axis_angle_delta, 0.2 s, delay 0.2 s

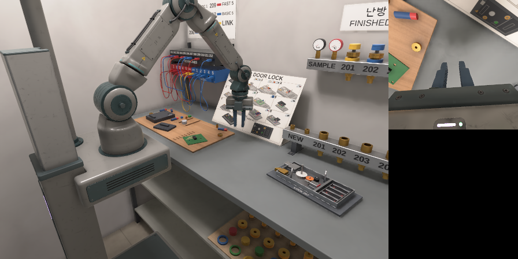R 560 -96 94, 0 -1 -100, 54 -84 0, 22. Base. Camera -220 -750 511, 57 72 -40, 77 -64 -5

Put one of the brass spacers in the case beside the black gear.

position: 2.2 9.7 -1.2; rotation: 0.02 -0.01 -1.00 12.9
base: 0.0 0.0 0.0
